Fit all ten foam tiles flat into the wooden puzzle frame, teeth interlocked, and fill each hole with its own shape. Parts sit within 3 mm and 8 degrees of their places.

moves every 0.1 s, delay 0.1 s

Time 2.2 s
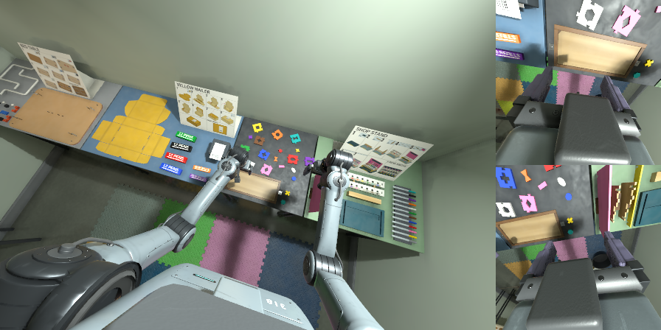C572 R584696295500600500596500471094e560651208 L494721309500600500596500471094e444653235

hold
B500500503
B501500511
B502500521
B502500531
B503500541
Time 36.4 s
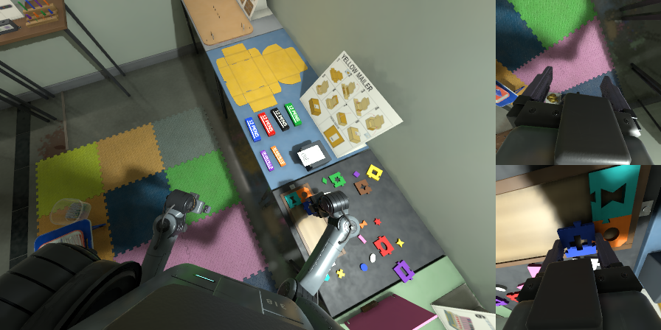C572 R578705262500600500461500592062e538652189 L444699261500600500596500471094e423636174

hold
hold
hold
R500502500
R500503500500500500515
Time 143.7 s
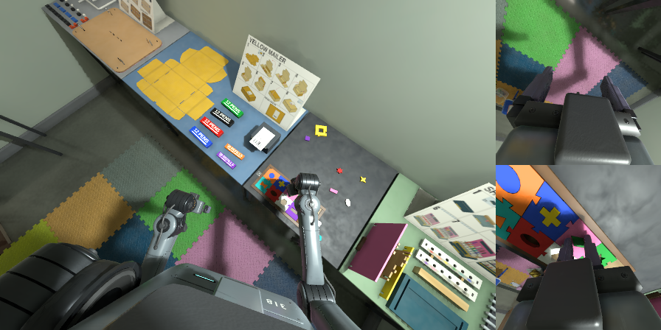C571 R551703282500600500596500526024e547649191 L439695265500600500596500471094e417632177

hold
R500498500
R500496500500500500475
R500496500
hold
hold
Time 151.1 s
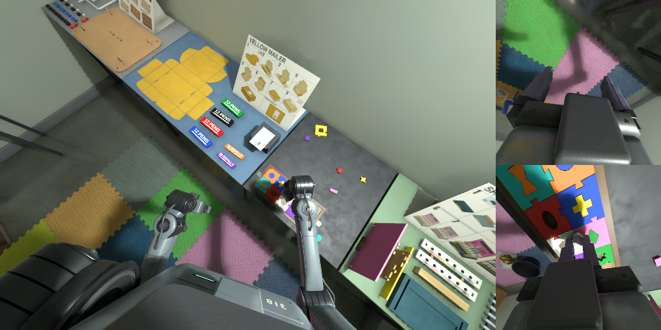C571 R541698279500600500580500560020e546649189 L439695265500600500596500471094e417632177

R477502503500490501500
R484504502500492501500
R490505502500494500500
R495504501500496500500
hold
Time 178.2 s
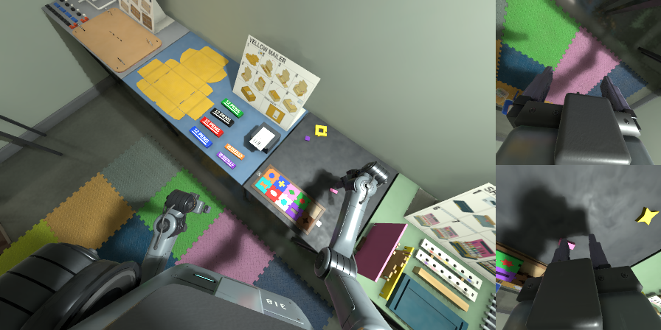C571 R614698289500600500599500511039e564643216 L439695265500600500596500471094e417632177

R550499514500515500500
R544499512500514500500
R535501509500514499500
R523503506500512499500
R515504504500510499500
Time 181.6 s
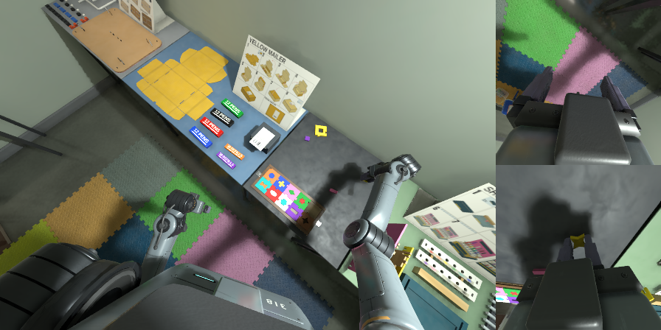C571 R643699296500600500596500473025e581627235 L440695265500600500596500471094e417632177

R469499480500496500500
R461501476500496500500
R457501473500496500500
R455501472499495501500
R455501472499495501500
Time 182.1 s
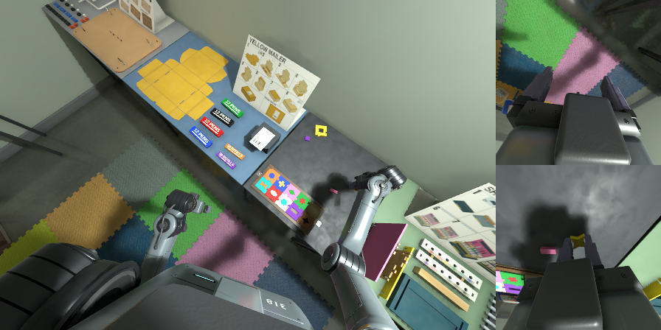C571 R623698284501600501598499480025e568641217 L439695265500600500596500471094e417632177

R455501472500495501500
R455501471500495501500e483509459
R455501472499495500500e486506458
R455501472499495500500e486504458
R455501472500495501500
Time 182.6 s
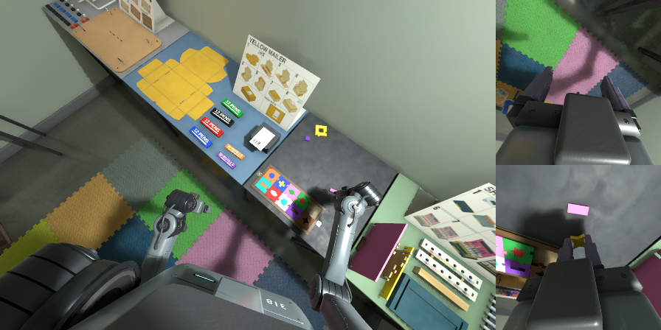C571 R595698267501600500600499491025e555648189 L439695265500600500596500471094e417632177

R456500472500495501500
R456500472500495500500
R457501473500495500500
R463501477499495501500
R470501482499496501500
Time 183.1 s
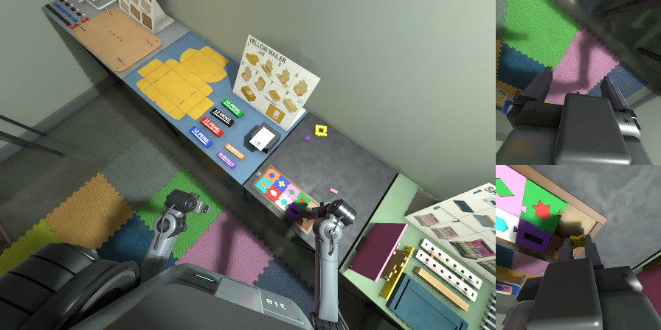C571 R573698254500600500600500499025e551646171 L439695265500600500596500471094e417632177

R480502488500496500500
R487504492500497500500
R491505495500498501500
R495504498500498500500
R498502499
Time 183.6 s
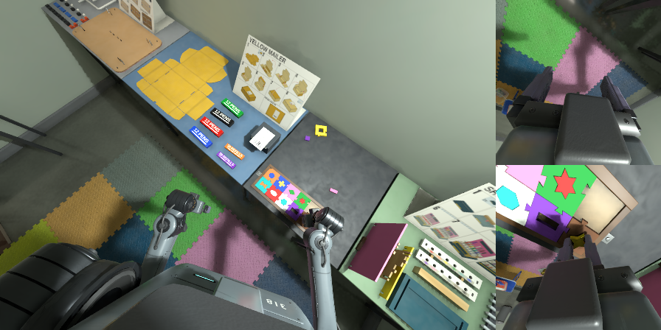C571 R564700249500600500600500505025e549644162 L439695265500600500596500471094e417632177

hold
hold
hold
hold
hold
hold
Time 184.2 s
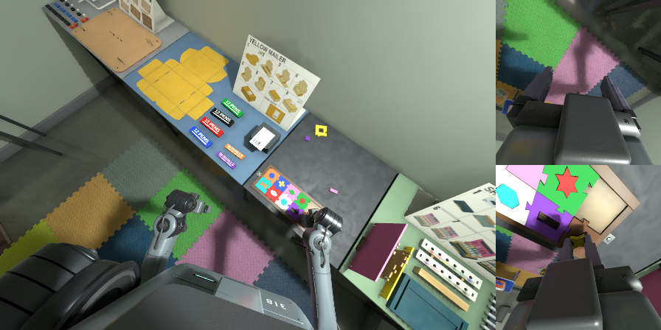C571 R564700248500600500600500506025e550644162 L439695265500600500596500471094e417632177

R500502500
R500503500
R500502499
R500502499
R500503500
R500503500
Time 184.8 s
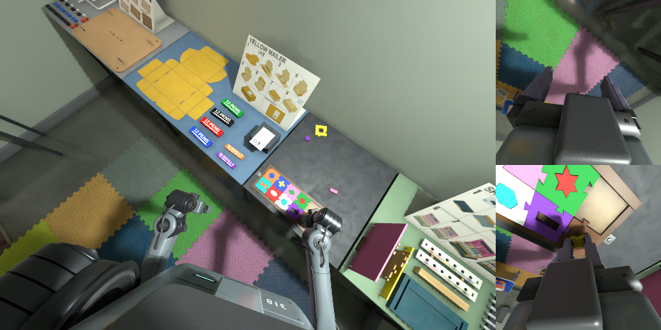C571 R564701248500600500600500506025e549644162 L439695265500600500596500471094e417632177

hold
hold
hold
R500502500
R500503500500500500514
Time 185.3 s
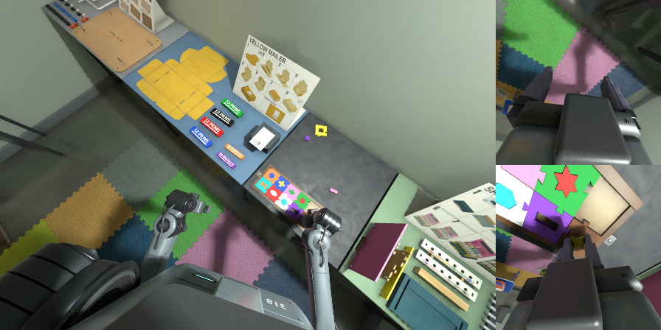C571 R564702248500600500600500506025e548644162 L439695265500600500596500471094e417632177

R500502500500500500505
R500501500
hold
hold
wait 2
R500498500
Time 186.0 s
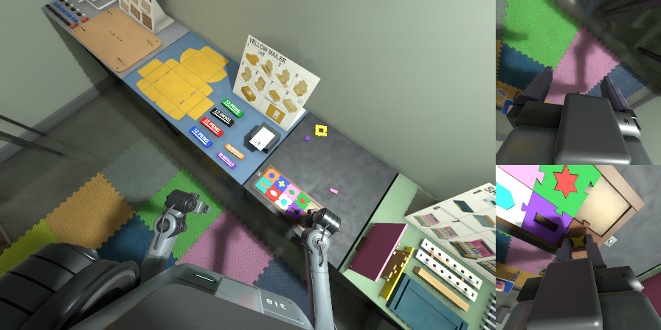C571 R564703248500600500600500506030e547644162 L439695265500600500596500471094e417632177

R500496500500500500470
R500496500
hold
R500500500
R500502500
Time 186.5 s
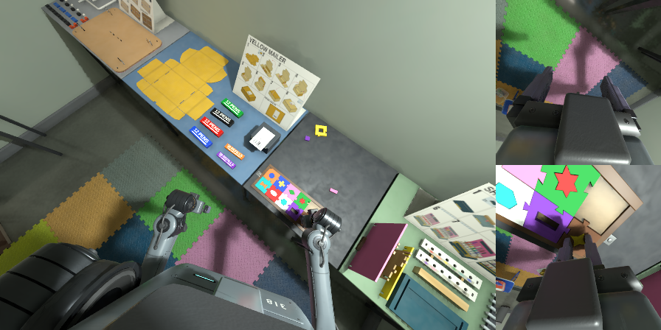C571 R564701248500600500600500506019e548644162 L439695265500600500596500471094e417632177

R500504500
R500505500
hold
R500501500
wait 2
R500495500500501500540
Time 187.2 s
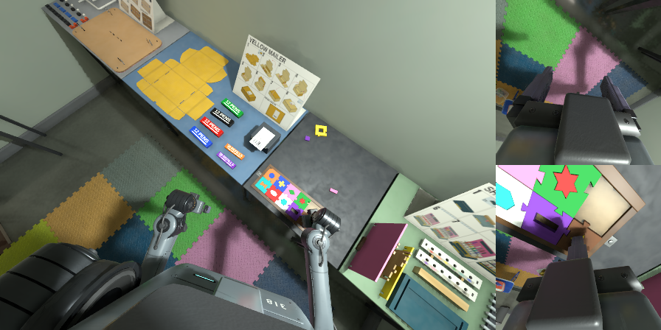C571 R564703248500600500600500506000e547644162 L439695265500600500596500471094e417632177

R501490501500501500540
R505488504500501500540
R510489509500503500540
R517494516500505500540
R524498522500507500530
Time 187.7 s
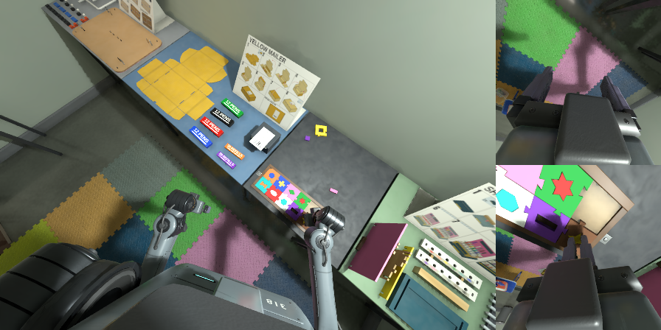C571 R566698250500600500600500503019e551644164 L439695265500600500596500471094e417632177

R530500528500509500500
R534500531500511500500
R536499532500511500500
R536499531500511500500
R536500531500511500500
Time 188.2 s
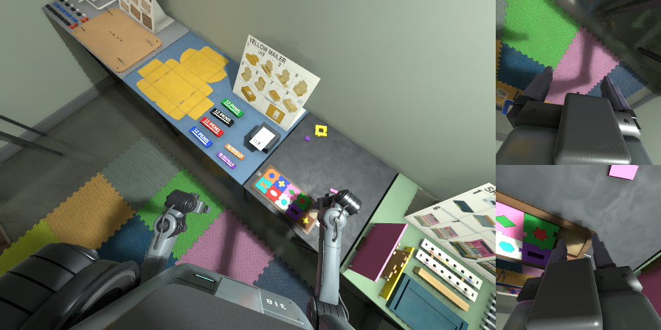C571 R583698265500600500599500485049e553648183 L439695265500600500596500471094e417632177

R534500531501511499500
R529500527501511499500
R523501520500510500500
R517503514500509500500
R511504510500507499500
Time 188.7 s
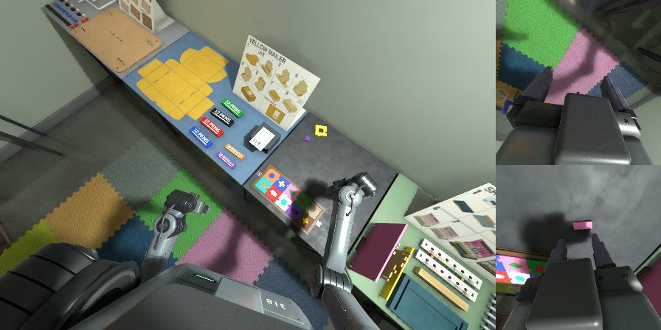C571 R601698280500600500594500465049e559647203 L439695265500600500596500471094e417632177

R506505506500505499500
R504505503500504500500
hold
hold
hold
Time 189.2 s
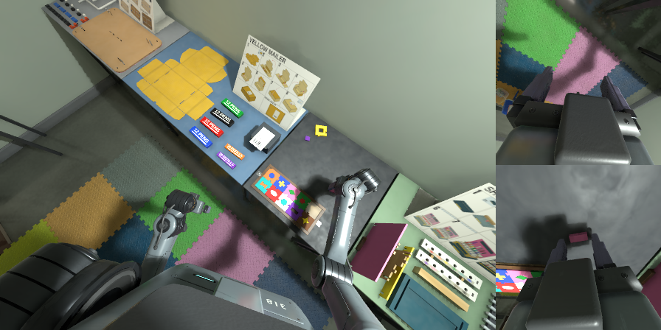C571 R604700283500600500590500456049e560646208 L439695265500600500596500471094e417632177

R500506499
R500512499
R499511500
R499507500
R500504500
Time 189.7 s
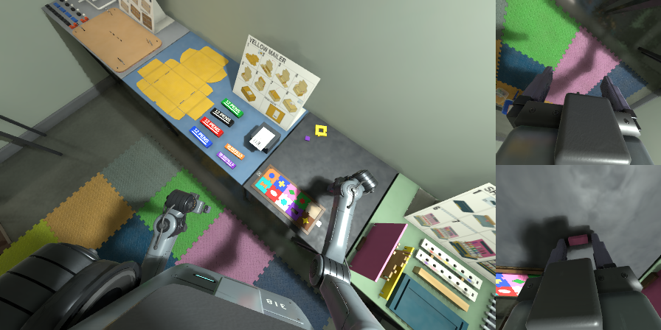C571 R604704283500600500590500457049e558646209 L439695265500600500596500471094e417632177

hold
R500500500
R500500500500500500480
hold
hold
hold
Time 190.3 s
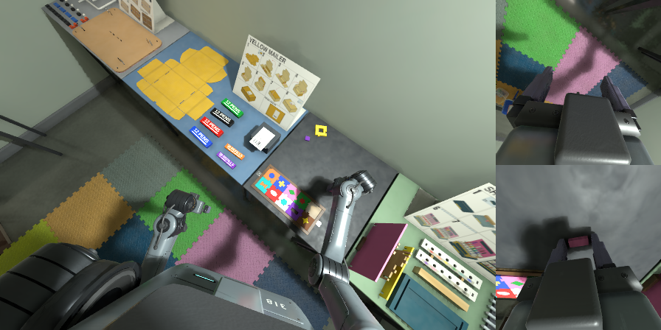C571 R604705283500600500590500457040e557646209 L439695265500600500596500471094e417632177

hold
hold
hold
R500500500500500500490
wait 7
Re499501496
hold
Re497501494
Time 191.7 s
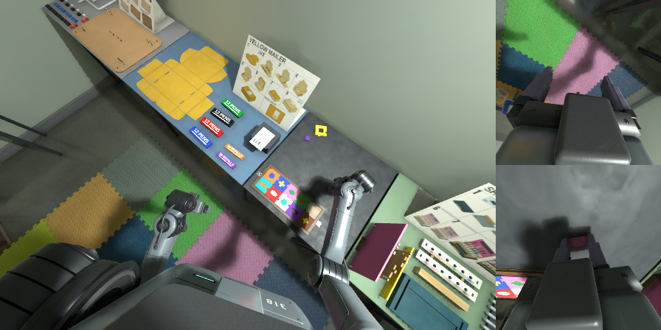C571 R604705283500600499590500457036e557646208 L439695265500600500596500471094e417632177

hold
hold
R500491501
R499483500
R495483497500501500500e496502492
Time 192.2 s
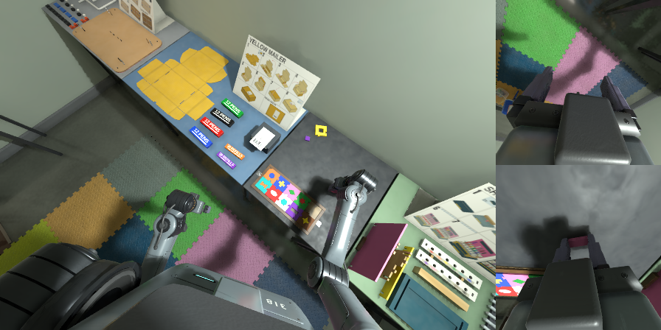C571 R604702283500600500590500457036e557646207 L439695265500600500596500471094e417632177

R488488493500502500500
R477494488500503500500
R467498486500504500500
R460500482500506500500
R456501479500506501500
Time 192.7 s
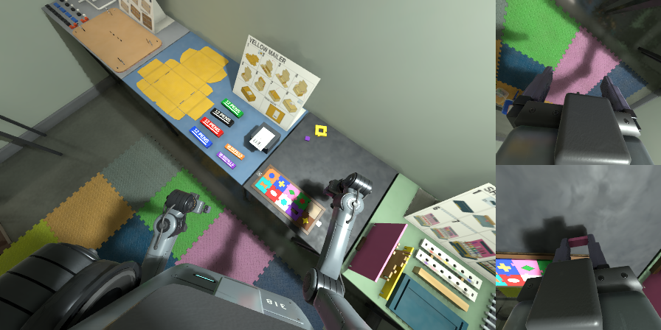C571 R592698278501600500587499452036e552648198 L439695265500600500596500471094e417632177

R454501478500506501500
R453500478500506500500
R454500478500506500500
R456501478499507501500
R461501482500507501500
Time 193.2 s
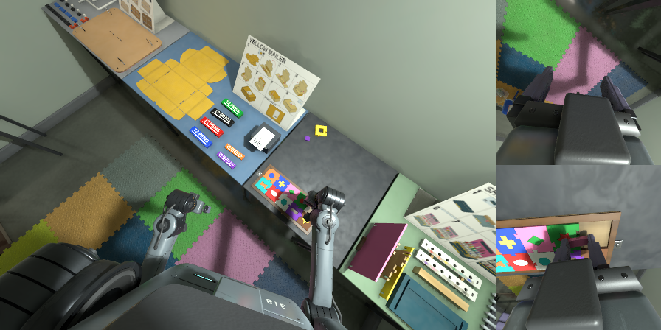C571 R566698265501600500581500441036e548648179 L439695265500600500596500471094e417632177

R469501486500506500500
R479502490500505500500
R487504494500504501500
R491505497
R494505498500501500500
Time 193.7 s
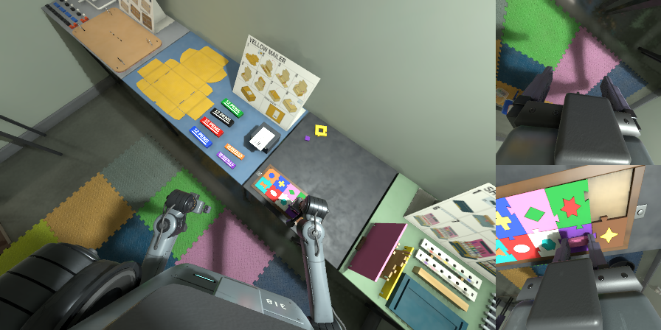C571 R553700259500600500575500433036e549646169 L439695265500600500596500471094e417632177

hold
R501501500500501500500
hold
hold
hold
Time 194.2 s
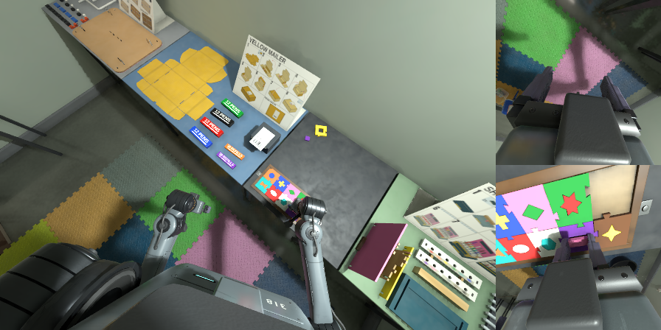C571 R552700259500600500574500432036e549646169 L439695265500600500596500471094e417632177

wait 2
R500501500500499500500
R500502499
R500503499
R500503500
R500502500
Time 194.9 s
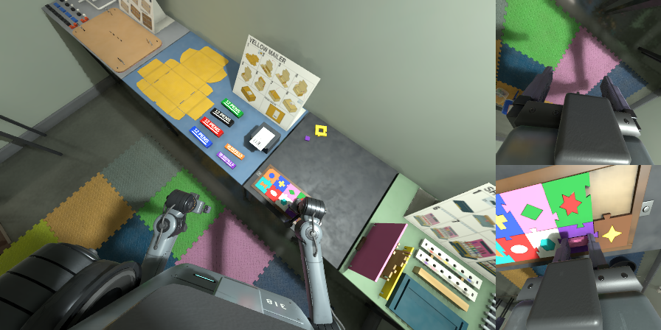C571 R552701259500600500574500433036e549646169 L439695265500600500596500471094e417632177

R500502500
R500503500
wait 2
R500500500
R500498500
hold
R500498500
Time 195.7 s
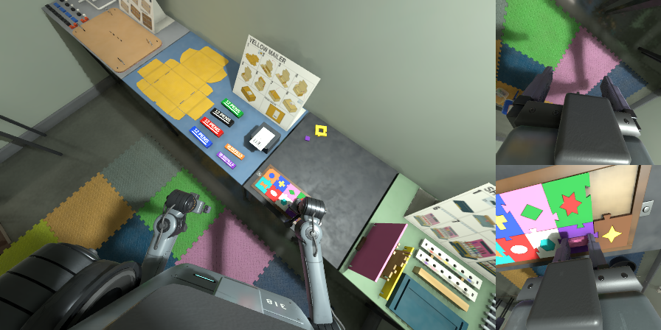C571 R552701259500600500574500433036e549646169 L439695265500600500596500471094e417632177

hold
hold
hold
R500501500
hold
R500501500
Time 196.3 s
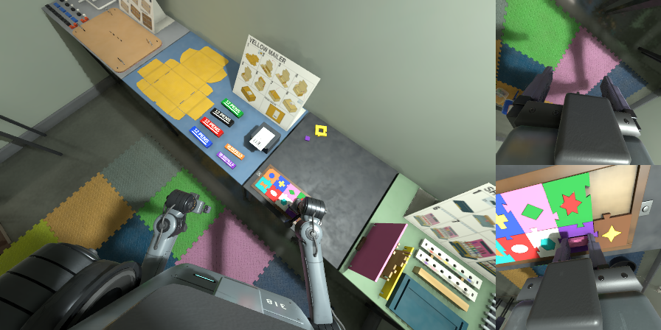C571 R552701259500600500574500433036e549646169 L439695265500600500596500471094e417632177

R500502500
R500503500
R499503500
hold
hold
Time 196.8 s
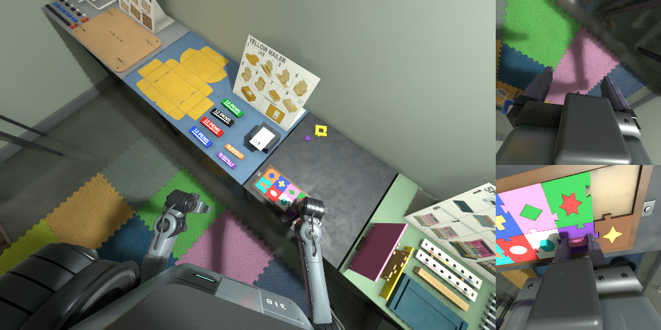C571 R552702259500600500574500433036e549646169 L439695265500600500596500471094e417632177

hold
R501501500
R500503500500500500514
R500502500500500500505
hold
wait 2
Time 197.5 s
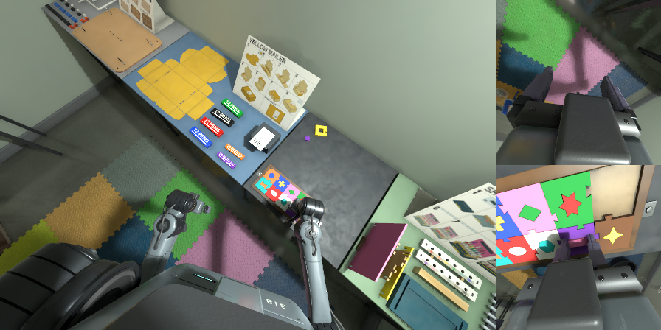C571 R552703259500600500574500433036e549646169 L439695265500600500596500471094e417632177

hold
hold
R500498500
R500496500500500500472
hold
R500498500
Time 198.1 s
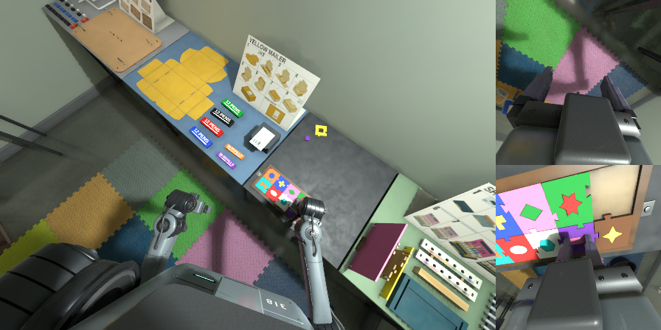C571 R552702259500600500574500433019e549646169 L439695265500600500596500471094e417632177

hold
R500500500
R500501500
R500502500
R500504500
